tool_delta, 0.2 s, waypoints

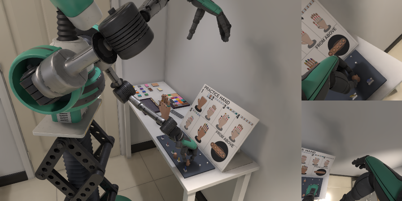R 196 161 777, 0 100 0, 100 0 -5, 96, tips 15 -12 123, 21 106 124, 4 106 125, -13 107 122, -28 104 102. L 188 752 811, -1 100 0, -98 -1 -19, 1, tips 15 -35 124, 16 -59 125, 7 -43 74, -10 -40 66, -21 -39 59. Base. Camera 792, 1 47 88, 100 -1 0

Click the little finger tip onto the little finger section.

R500500500 L500500500500500500499t502486495i502513495m500500497r500500497l501500497 B500500500
